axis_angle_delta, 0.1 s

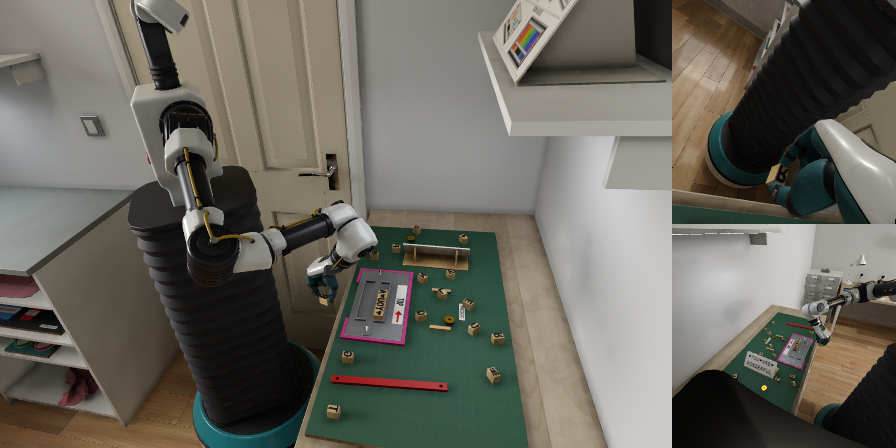R 230 -387 74, 1 -1 -100, -64 77 -1, 9, tips 15 31 124, 15 65 125, 7 45 62, -10 43 56, -22 42 51. Base. Camera 42 -1184 789, 25 82 -52, 94 -34 -9

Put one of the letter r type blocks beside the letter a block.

position: 0.3 -0.4 -0.2; rotation: 0.75 0.65 -0.12 0.3; gripper: 0.0; thumb: 0.1 1.0 -0.3; index: 0.1 -1.0 -0.3; middle: 0.0 0.0 0.0; ring: 0.0 0.0 0.0; little: 0.1 0.0 0.0
base: 1.5 -2.6 5.2
